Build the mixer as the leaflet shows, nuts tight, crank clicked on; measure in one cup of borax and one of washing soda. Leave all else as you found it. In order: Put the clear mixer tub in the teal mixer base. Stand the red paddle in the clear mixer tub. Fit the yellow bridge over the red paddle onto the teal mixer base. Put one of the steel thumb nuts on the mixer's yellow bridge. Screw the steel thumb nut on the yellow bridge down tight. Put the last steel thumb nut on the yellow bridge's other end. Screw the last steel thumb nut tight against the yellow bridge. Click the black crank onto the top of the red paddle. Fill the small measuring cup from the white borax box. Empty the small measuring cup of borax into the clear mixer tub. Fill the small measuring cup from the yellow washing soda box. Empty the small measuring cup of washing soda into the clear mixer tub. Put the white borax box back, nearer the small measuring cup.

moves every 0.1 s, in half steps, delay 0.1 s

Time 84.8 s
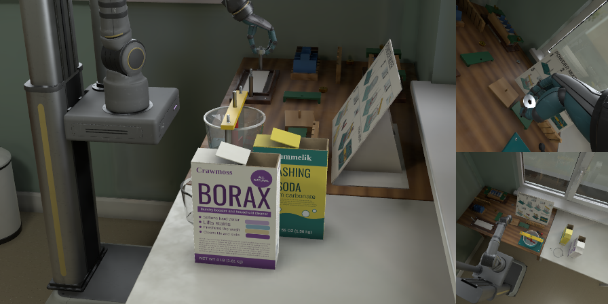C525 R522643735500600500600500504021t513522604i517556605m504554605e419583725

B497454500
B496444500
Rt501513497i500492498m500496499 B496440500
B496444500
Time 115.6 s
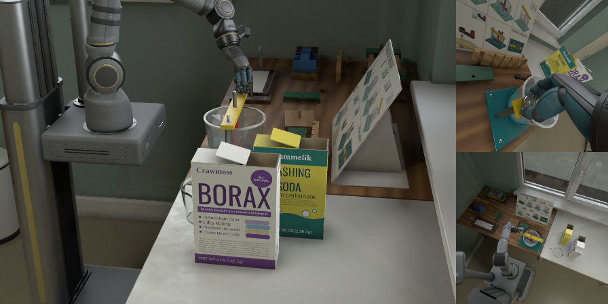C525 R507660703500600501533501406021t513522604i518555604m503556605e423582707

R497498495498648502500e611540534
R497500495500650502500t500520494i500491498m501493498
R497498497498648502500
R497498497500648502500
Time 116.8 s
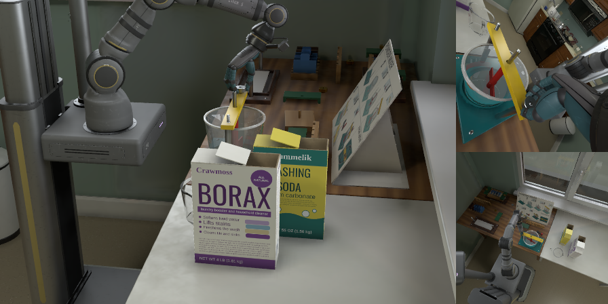C525 R507660702500600500407500463021t511522604i519554605m504557605e454595712

hold
hold
hold
R498498500502490500500t503516496i499493498m500494498
R498498500502476500500t501506499i499497499m500498499
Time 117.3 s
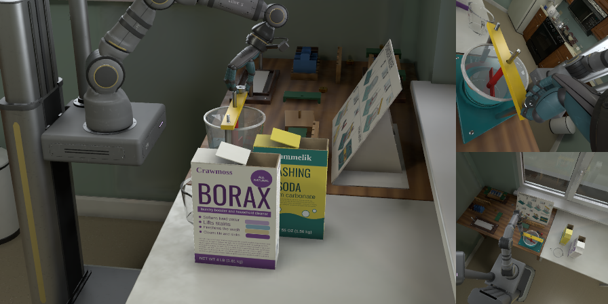C525 R507660702500600500407500463021t511522604i519554605m504557605e454595712

R498498502502440500500t500499500i500501500m500501500
R500498502500402500500i500501500
R500498502500372502500t499499500i501502500m500502500
R500496502498356500500t499499500i500503500m500503500
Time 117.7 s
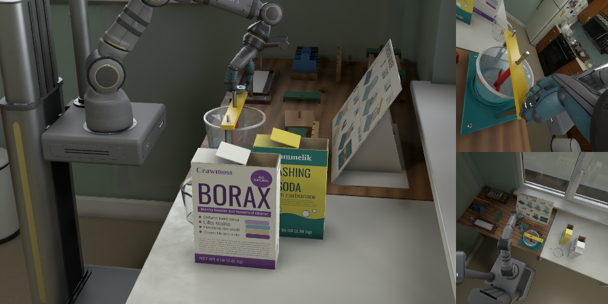C525 R507660702501600501428501430026t512519604i519556605m504558605e449591713

R500494502498350502500t499499499
R500494502498348500500t499499499
R500494502498350500500
R500496502500352500500t499500500
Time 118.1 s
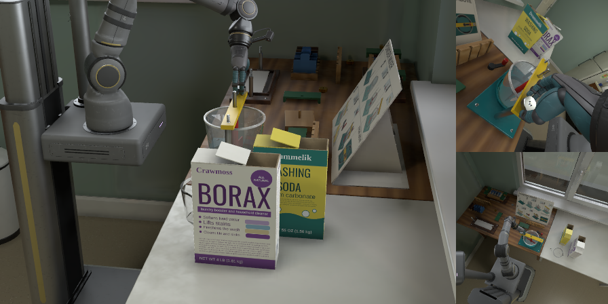C525 R507660702500600500500500400030t511517604i518559605m504560605e433584711

R500498502500352500500t499501500
R500498502500352500500t501501500i500501500
R500500502500352500500
R498498502500354500500
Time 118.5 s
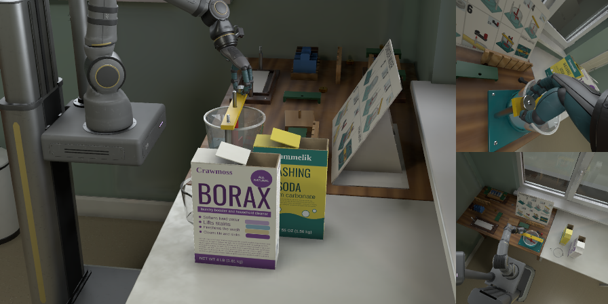C525 R506660703499600501571501429030t511518604i518559605m504560605e416581705

R500498500500362498500t501500501i499501501e440504449
R500496500501370496500
R502496498499374496500
R501496496499376496500e504520392
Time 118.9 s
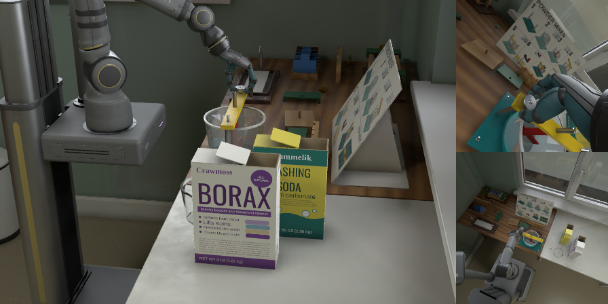C525 R506659703499600501599501485031t512518605i518561606m504560605e409581699

R503498495498372498500
R501500496500364500500e544554344
R501506496500358500500
R498508498500352500500
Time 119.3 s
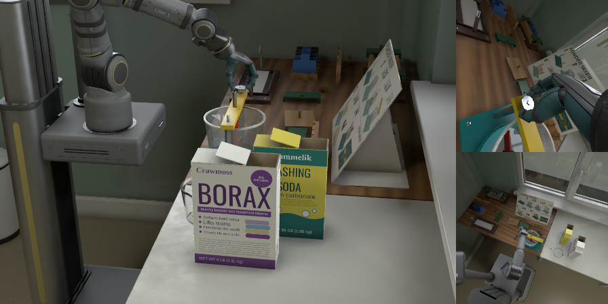C525 R506658703500600500581500559030t512518605i517560606m504560605e413588675

R499512496500352502500
R500508498500352502500
R500506498500352502500
R500504498500352500500
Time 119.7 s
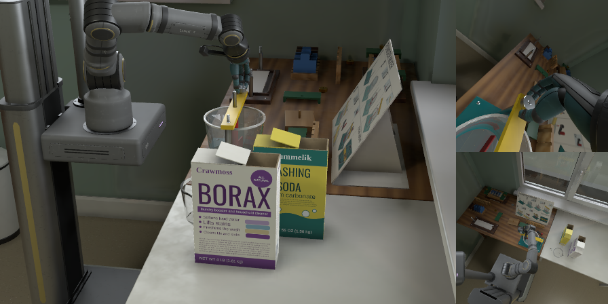C525 R506659702500600500515500599030t512518605i517560606m504561605e430603658

R500504498500352500500e633568512
R500502498500352500500
R500500498498364500500
R500498500498404502500
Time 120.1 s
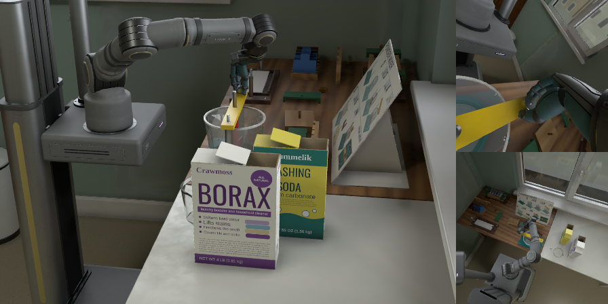C525 R506660702500600501441500580030t512518605i517560606m504561605e449613661

hold
hold
R500498498500494500500
R500498498
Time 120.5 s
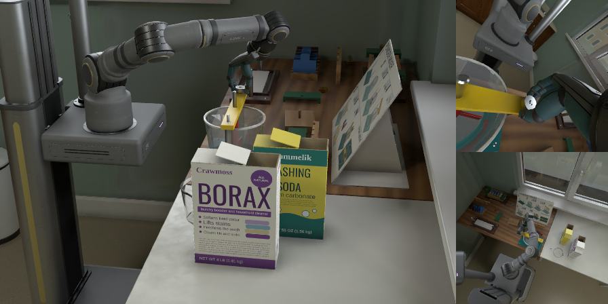C525 R506660702500600500424500565030t512518605i517560606m504561605e454615664

hold
hold
R500498500500508500500t500505500i500494500m500496500
R500498500500522500500t500506500i500493500m500495500
R498500500500560500500t500506500i500493500m500495500e455476480
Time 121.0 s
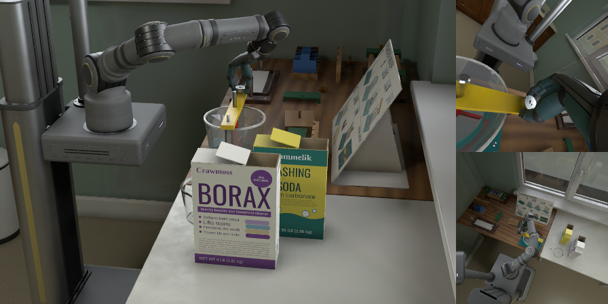C525 R506659702500600500426500567025t512520605i518557606m504558605e454615663

R498500500500598498500t501504499i500495499m500499500
R498500500500628500500t502512497i500491497m500497499
R500500500500642500500t503520494i499487495m500495498
R502498500502648500500t502520493i499486495m500493497
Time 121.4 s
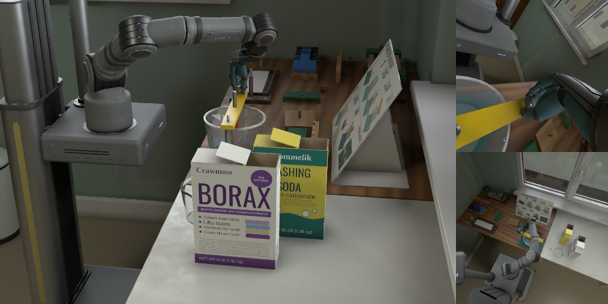C525 R506660702500600499473501596021t513523604i518555606m504558606e440608659

R504498501502648500500
R504498501502650498500t502518494
R504496501500650498500
R504496499500650498500
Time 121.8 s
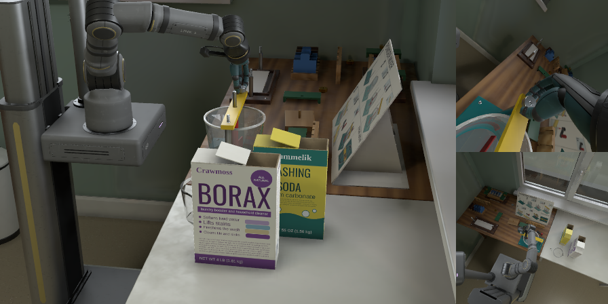C525 R506659703500600500549500587021t513523604i518555606m504557605e421596664

R505498497500648500500
R505500497500642500500e440432655
R505502495502636500500
R503502495502628498500
